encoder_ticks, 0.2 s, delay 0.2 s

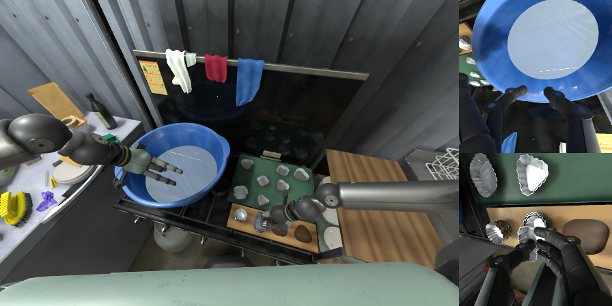R joints 70 64 -119 127 -30 -23 -121, 330 -172 769, 11 39 -91, -26 -87 -41, 0, tips 0 -8 145, 23 7 146, 0 7 146, -23 6 146. L joints 105 77 -106 135 -59 -10 21, 474 252 1006, 42 -28 -87, 57 82 1, 27, tips 0 23 145, 23 -102 129, 0 -21 146, -23 -103 129. Torso joints 756. Base. Head -2 50. Camera 130 -2 1478, 64 -2 -77, -3 -100 0
2845,2772,698,3488,1711,1786,673,0,0,-8,145,23,7,146,0,7,146,-23,6,146,3248,2920,842,3584,1375,1932,2285,27,0,23,145,23,-102,129,0,-21,146,-23,-103,129,756,0,0,2048,2026,2618

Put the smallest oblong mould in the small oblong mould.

2830,2752,676,3458,1750,1785,653,0,0,3,139,23,1,144,0,2,144,-23,1,144,3247,2921,841,3583,1377,1931,2284,27,0,23,145,23,-103,129,0,-22,146,-23,-103,129,757,0,0,2048,2026,2618
